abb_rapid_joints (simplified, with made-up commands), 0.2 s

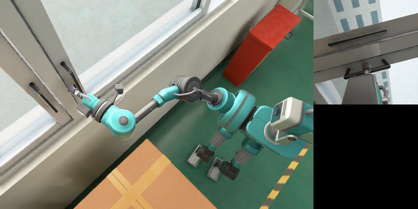R joints -6 137 17 56 39 -76 -4, 471 -643 1395, 4 -99 11, 1 11 99, 40. Torso joints 397. Camera 595 -306 1969, -37 -17 -91, -57 82 7
MoveAbsJ [-5.7,136.9,17.2,56.1,39.3,-75.6,-3.9], v10, fine, tool0;
g_MoveTo 40.0;
Set_torso [396.9];

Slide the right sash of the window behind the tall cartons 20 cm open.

MoveAbsJ [-7.9,137.1,17.0,50.4,40.6,-71.4,-5.5], v150, fine, tool0;
